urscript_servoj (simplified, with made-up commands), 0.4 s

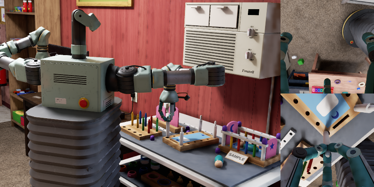R joints 110 77 -113 136 -121 101 53, 320 -350 141, 0 0 -100, -90 44 0, 4, tips 0 -9 146, 9 5 146, -10 6 146. L joints 98 71 -71 117 -133 146 -99, 369 372 288, 0 0 -100, 0 -100 0, 142, tips 0 82 147, 71 -41 147, -71 -41 147. Torso joints 315. Base. Camera -1393 -652 669, 94 25 -23, 26 -97 2
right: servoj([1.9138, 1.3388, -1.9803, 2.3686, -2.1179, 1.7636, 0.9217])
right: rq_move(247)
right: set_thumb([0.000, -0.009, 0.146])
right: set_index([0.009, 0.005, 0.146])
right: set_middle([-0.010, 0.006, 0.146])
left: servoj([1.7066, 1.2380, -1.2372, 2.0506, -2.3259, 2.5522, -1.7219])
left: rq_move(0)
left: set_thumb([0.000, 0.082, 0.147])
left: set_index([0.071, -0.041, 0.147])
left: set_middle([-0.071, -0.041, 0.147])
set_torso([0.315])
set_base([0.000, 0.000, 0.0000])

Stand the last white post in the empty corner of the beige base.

right: servoj([1.9120, 1.3442, -1.9788, 2.3875, -2.1227, 1.7659, 0.9351])
right: rq_move(255)
right: set_thumb([0.000, 0.001, 0.141])
right: set_index([-0.009, -0.001, 0.135])
right: set_middle([0.006, -0.004, 0.136])
set_base([0.000, 0.000, 0.0001])
